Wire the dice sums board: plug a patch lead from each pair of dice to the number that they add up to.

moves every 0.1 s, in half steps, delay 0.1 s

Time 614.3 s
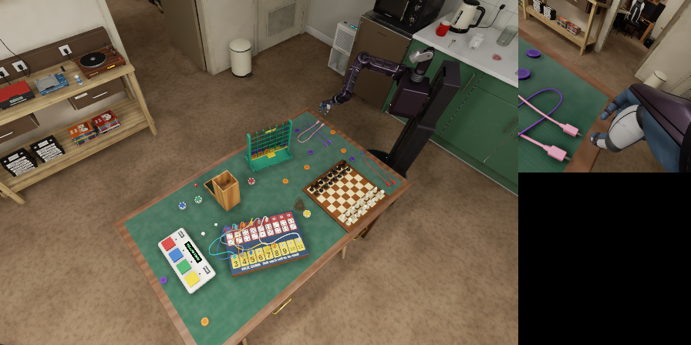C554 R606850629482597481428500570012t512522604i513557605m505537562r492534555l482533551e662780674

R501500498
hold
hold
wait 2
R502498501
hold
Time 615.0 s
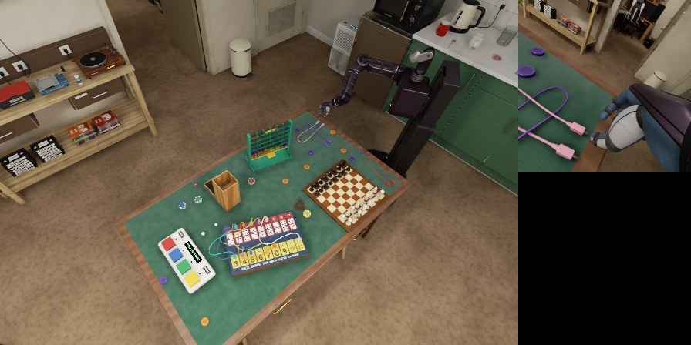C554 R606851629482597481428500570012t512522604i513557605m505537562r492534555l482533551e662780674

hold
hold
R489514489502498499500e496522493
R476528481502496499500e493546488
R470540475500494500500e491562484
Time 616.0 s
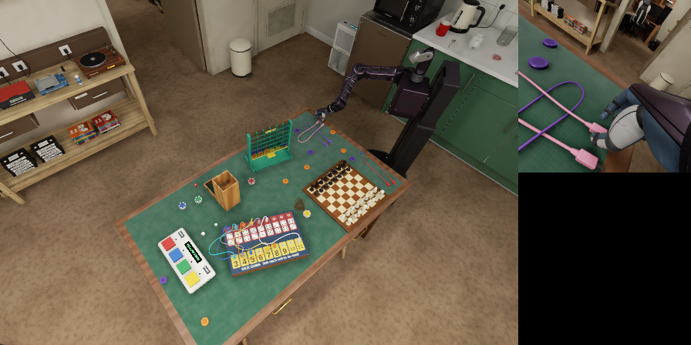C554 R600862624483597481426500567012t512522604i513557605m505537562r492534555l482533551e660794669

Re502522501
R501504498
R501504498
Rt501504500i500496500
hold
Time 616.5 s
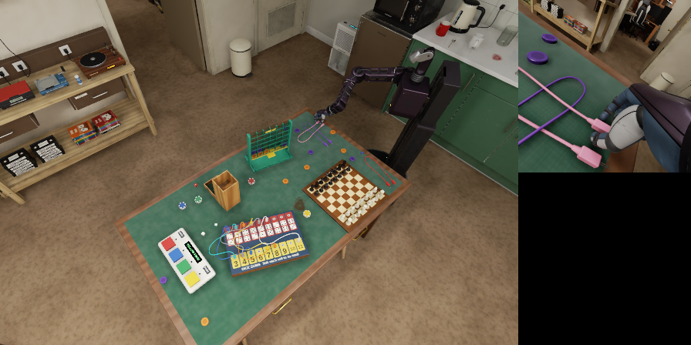C554 R600864624483597481426500567011t512523604i513556605m505537562r492534555l482533551e661801671

Ri500496500
Rt500505500i500496500
Ri500496500
Rt500505500i500495500
Rt500507499i500495500
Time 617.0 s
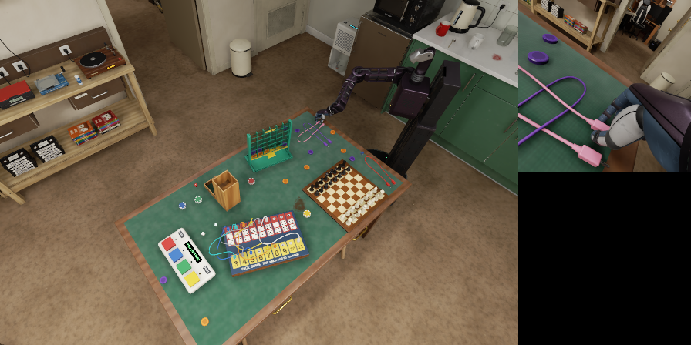C554 R600864624483597481426500567006t512525605i513550605m505537562r492534555l482533551e661801671

Ri500495500
Rt500503499i500498499
Rt501508498i501494498r500500499l500500499
Rt501514496i502489496m500500497r500500498l501500498
Rt502518494i503486494r500500497
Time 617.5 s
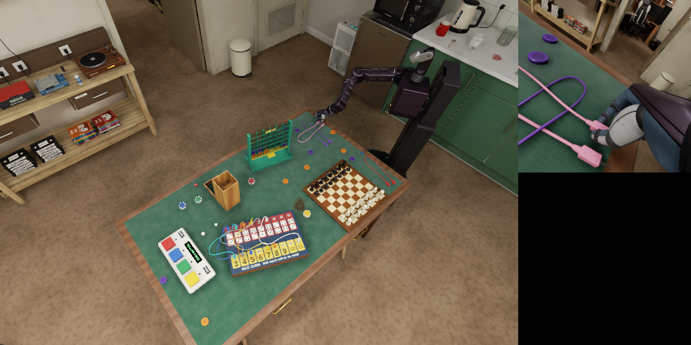C554 R600864624483597481426500567003t512526605i513547605m505537562r492533555l482533550e661801671

Rt501517495l501500498
Rm500500497r500500498l501500498
Rr500500498l501500498
Rt502517495m500500497r500500498l500500498
Rm500500497r500500498l500500498
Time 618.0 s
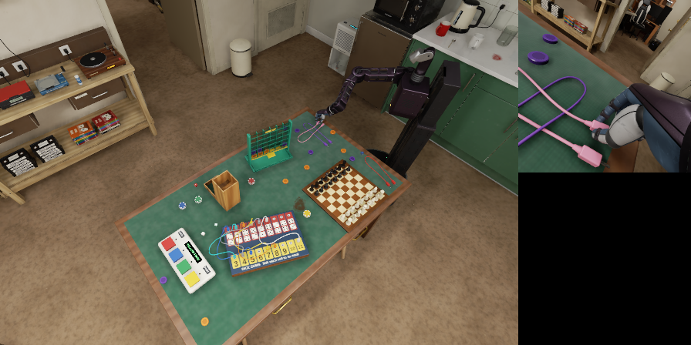C554 R600864624483597481426500567002t512527605i516546605m505537557r492533552l483533547e661801671

hold
R501498502500494500500m500500498r500500498l500500498
R501488502500484500500e503498520
R501480502500474500500t503516494m500501498r500501498l500501499
R500478500500464500500t504511496i499490496l500501499
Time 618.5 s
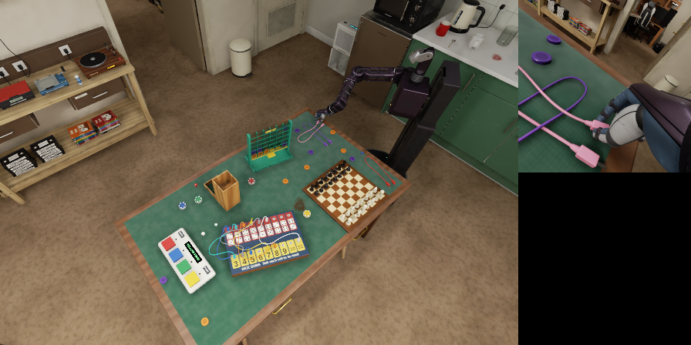C554 R600863624484597480422500562001t512528605i516547605m505537554r492533549l482533544e661800672

R502484501500460500500t504507498i498493498e510496539
R500492500500458500500m500500501r500502500l500501500
R500498500500458500500t502507498
R500498500500456500500t500507498m500499502
R502498499500458500500
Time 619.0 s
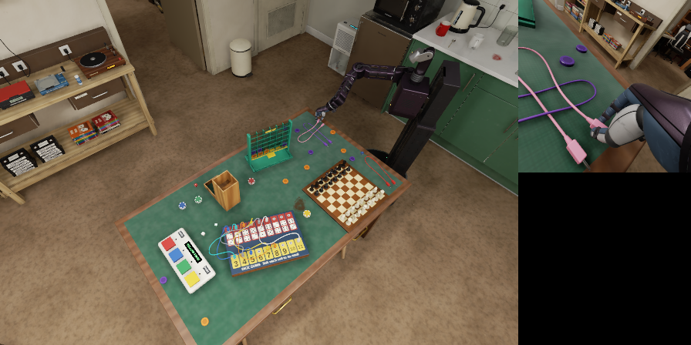C554 R600861625492597476406500533002t515528605i513548606m505538554r492536548l482534544e663799680

R502498499500458500500
R499500498500458500500e507488517
R499500498498458501500
R499498498498458501500
R500500500500458500500
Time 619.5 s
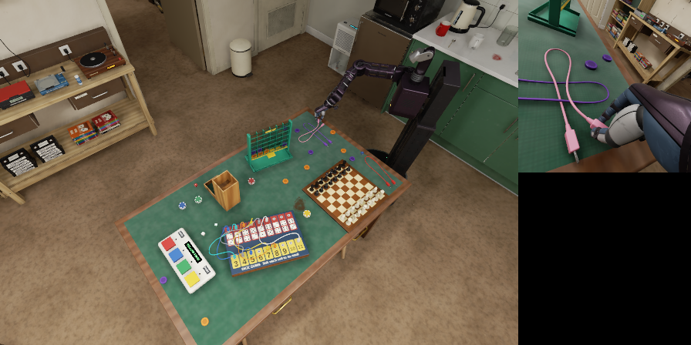C554 R600861624501597474400500498002t514528605i513548606m505537555r492536548l482534544e665797685

R500498500500458500500
R499498498500458500500
R499498498500458500500
R499500498500458500500t499507498r500500501l500500501
R501504498500460500500
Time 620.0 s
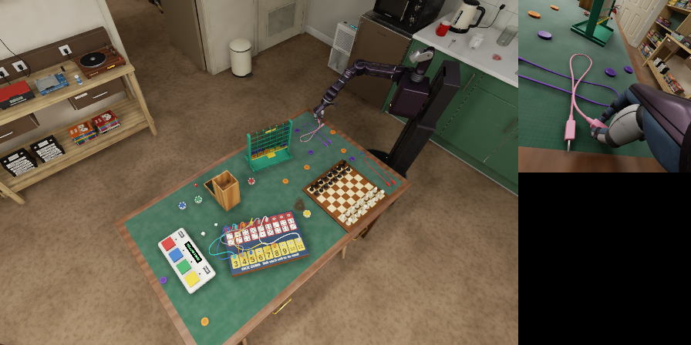C554 R600861625510597476408500462002t514528605i513548606m505537555r492536548l482534544e665798686

R503512497500466500500
R501516498501474502500
R501520498501478502500
R499516498500484500500t500503499i501496498
Rt501500500i500499500
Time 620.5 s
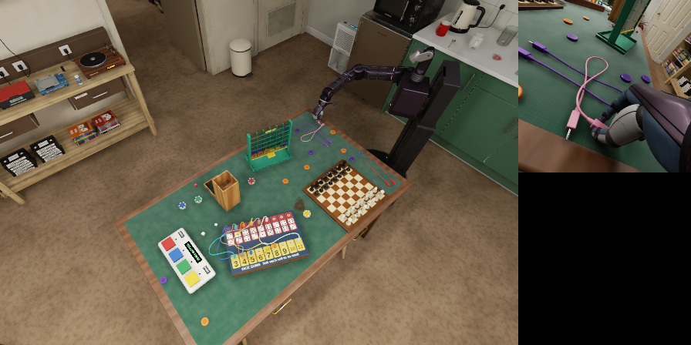C554 R600864625515597478418500443002t513528605i513548606m505537555r492536549l482534545e666805684

Rt500498500i500502500
R504502499t499496500i499505500
Rt499494500i499509500m500500502r500500501l500500501
Rt499494500i499508500m500498503r500499504l500499503
Ri500507500m500498504
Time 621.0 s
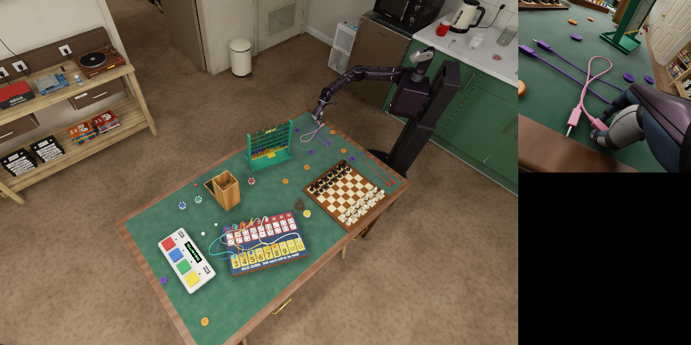C554 R600864625515596478419500442008t513524605i513553605m506537556r492536550l482534545e666806683

Rt499496500m500499503r499500503l500500502
R501502498505500505500r500499503l501499503
R503502497513498511500t499499500m500501504e494474500
R503500495523500517500t499507499i500494499m500501502r500499501
R505500495530500521500t500512497i501488497m500501499r500500498l500500498
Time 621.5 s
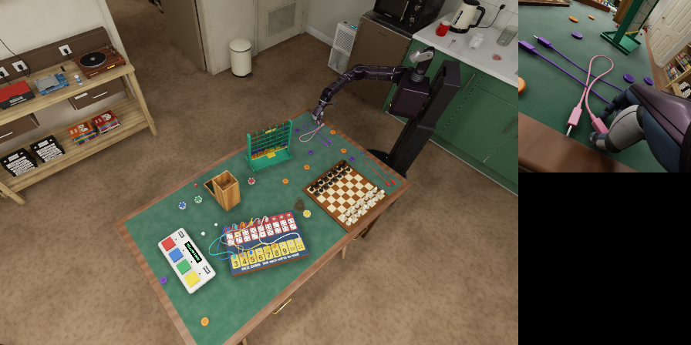C554 R600864625511598484419500441012t514521604i513558605m506536561r492534555l482533550e665805684

R504500493533500524500t501515496i502485496m500500497l501500498
R504500493536500526500t501511497r500500497l501500498
R506500492536500526500t501506499i501495499m500500497l501500498
R507500494535500524500t500505499i500496499r500500498
R505502495535500524500t500503499i500498499m500500497r500500498l500500498
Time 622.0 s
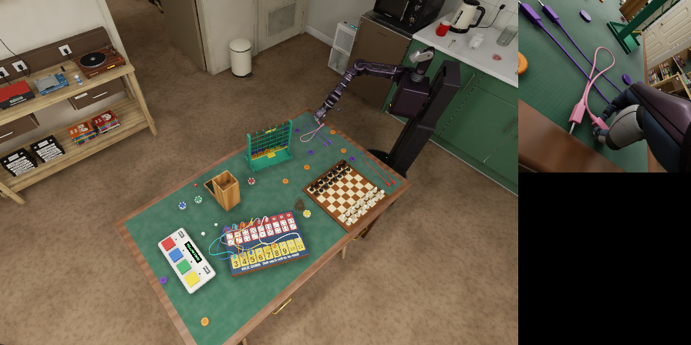C554 R600865624492599511419500441001t513529603i514550604m506536558r492534552l483533547e663793679

R505504495536500526500t500501500i499499500m500500497r500500498l500500498
R504504493536500526500t501500500i500501500m500501498r500501498l500501499
R504504493536500526500t501499501i500502501m500501500e498536484
R502504493536500526500m500500502r499501501l500501501e501554487
R503504495536500526500m500500503e503564489
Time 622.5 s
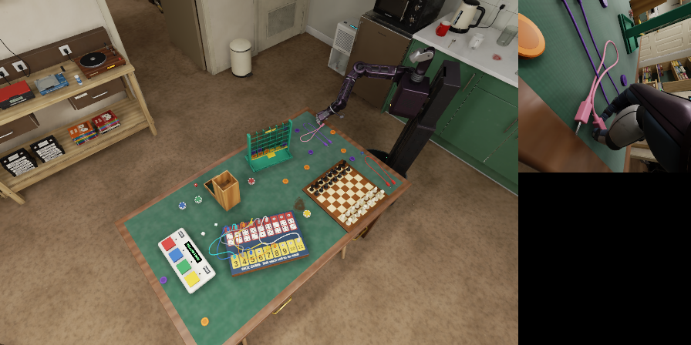C554 R601865624472588538419500441004t513528604i513552604m506537555r492534549l482534545e661793674

R503506497533500522500t500498500m500500503r500500502l500500502e501552481
R505506497527500517500i499501500m500500503r500500502e501546481
R503506497520502513500t500498500l500499502
Rt500498500m499500502r500500502
hold
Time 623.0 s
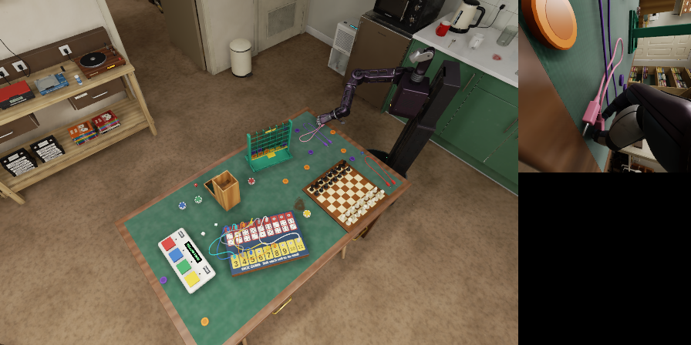C554 R601865624459572556419500441006t512526604i513553605m506537559r492535552l482533548e661805670

Rm500500502l500500501
Rt501505499i501496499m500500501
Rt501510498i501491498m500500499r500500499l500500499
Rt501514496i502487496m500500497r500500498l501500498
Ri502488496
Rt501510497m500500497r500500498l501501498
